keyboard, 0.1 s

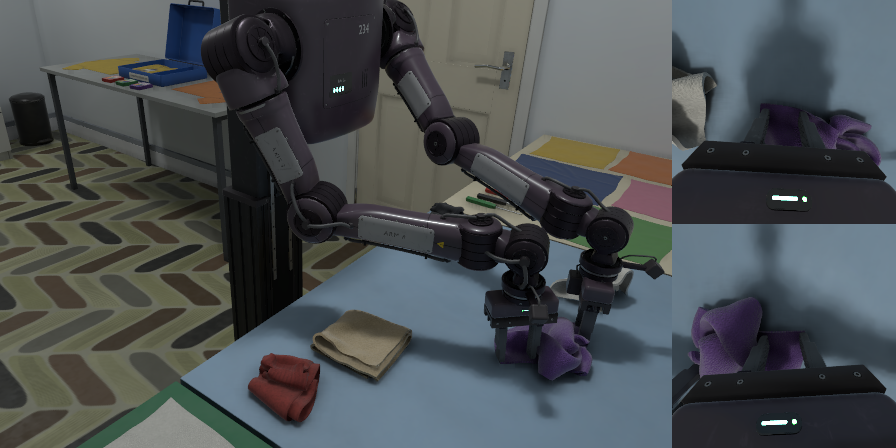R 331 628 768, 8 100 0, -100 8 -5, 44. L 477 627 836, 0 100 -1, -31 -1 -95, 41. Base. Camera 1425, 1 45 90, 100 -2 0

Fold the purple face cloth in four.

R> x1 L> a1
